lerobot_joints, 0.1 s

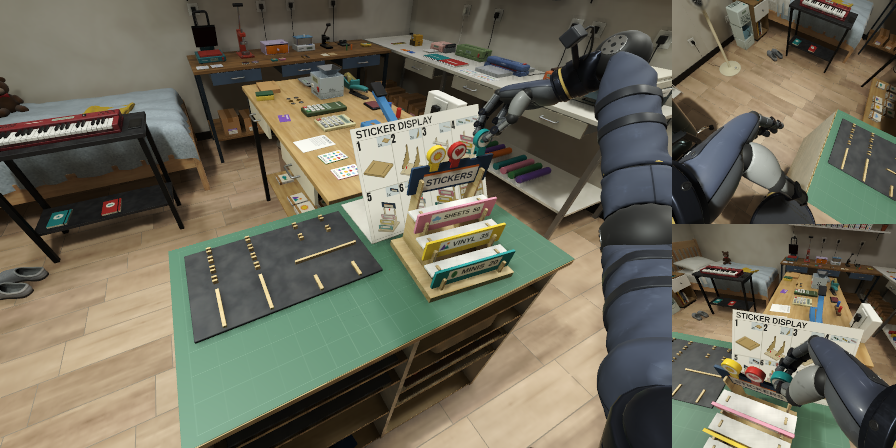R joints 69 56 -13 52 78 -95 -3, 586 -527 302, 1 53 -85, 100 -2 0, 7, tips 15 36 124, 22 58 125, 5 58 125, -10 43 56, -22 41 51. L joints 72 94 -28 131 100 -95 108, 376 333 361, 24 -58 -78, -59 -72 36, 96, tips 15 12 123, 21 -106 124, 4 -106 125, -13 -107 122, -28 -104 102. Torso joints 703. Base. Head -20 41. Camera 129 -29 572, 71 -25 -66, -34 -94 0
{"right_j1.pos": 69.0, "right_j2.pos": 56.4, "right_j3.pos": -13.0, "right_j4.pos": 52.1, "right_j5.pos": 78.0, "right_j6.pos": -95.2, "right_j7.pos": -2.8, "right_grip.pos": 7, "right_thumb_x.pos": 14.5, "right_thumb_y.pos": 36.3, "right_thumb_z.pos": 123.9, "right_index_x.pos": 22.3, "right_index_y.pos": 58.5, "right_index_z.pos": 125.3, "right_middle_x.pos": 5.3, "right_middle_y.pos": 57.7, "right_middle_z.pos": 125.0, "right_ring_x.pos": -10.1, "right_ring_y.pos": 42.7, "right_ring_z.pos": 56.0, "right_little_x.pos": -21.7, "right_little_y.pos": 41.4, "right_little_z.pos": 50.9, "left_j1.pos": 72.0, "left_j2.pos": 93.6, "left_j3.pos": -28.2, "left_j4.pos": 130.5, "left_j5.pos": 100.4, "left_j6.pos": -95.2, "left_j7.pos": 107.6, "left_grip.pos": 100, "left_thumb_x.pos": 15.0, "left_thumb_y.pos": 12.0, "left_thumb_z.pos": 123.1, "left_index_x.pos": 21.1, "left_index_y.pos": -105.7, "left_index_z.pos": 124.2, "left_middle_x.pos": 4.0, "left_middle_y.pos": -106.2, "left_middle_z.pos": 125.3, "left_ring_x.pos": -12.6, "left_ring_y.pos": -106.9, "left_ring_z.pos": 121.5, "left_little_x.pos": -28.1, "left_little_y.pos": -104.4, "left_little_z.pos": 102.2, "t1.pos": 703.2, "forward.pos": 0.0, "left.pos": 0.0, "turn_left.pos": 0.0, "pan.pos": -19.8, "tilt.pos": 41.3}

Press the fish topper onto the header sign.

{"right_j1.pos": 68.9, "right_j2.pos": 56.4, "right_j3.pos": -12.9, "right_j4.pos": 52.1, "right_j5.pos": 78.0, "right_j6.pos": -95.1, "right_j7.pos": -2.8, "right_grip.pos": 0, "right_thumb_x.pos": 17.7, "right_thumb_y.pos": 62.8, "right_thumb_z.pos": 112.4, "right_index_x.pos": 20.6, "right_index_y.pos": 44.7, "right_index_z.pos": 120.0, "right_middle_x.pos": 5.1, "right_middle_y.pos": 44.0, "right_middle_z.pos": 118.2, "right_ring_x.pos": -10.3, "right_ring_y.pos": 43.0, "right_ring_z.pos": 55.9, "right_little_x.pos": -21.3, "right_little_y.pos": 41.4, "right_little_z.pos": 50.8, "left_j1.pos": 72.1, "left_j2.pos": 93.5, "left_j3.pos": -28.2, "left_j4.pos": 130.5, "left_j5.pos": 100.4, "left_j6.pos": -95.2, "left_j7.pos": 107.6, "left_grip.pos": 100, "left_thumb_x.pos": 15.0, "left_thumb_y.pos": 12.0, "left_thumb_z.pos": 123.1, "left_index_x.pos": 21.1, "left_index_y.pos": -105.6, "left_index_z.pos": 124.2, "left_middle_x.pos": 4.0, "left_middle_y.pos": -106.2, "left_middle_z.pos": 125.3, "left_ring_x.pos": -12.6, "left_ring_y.pos": -106.9, "left_ring_z.pos": 121.5, "left_little_x.pos": -28.2, "left_little_y.pos": -104.4, "left_little_z.pos": 102.2, "t1.pos": 703.2, "forward.pos": 0.0, "left.pos": 0.0, "turn_left.pos": 0.0, "pan.pos": -19.8, "tilt.pos": 41.3}
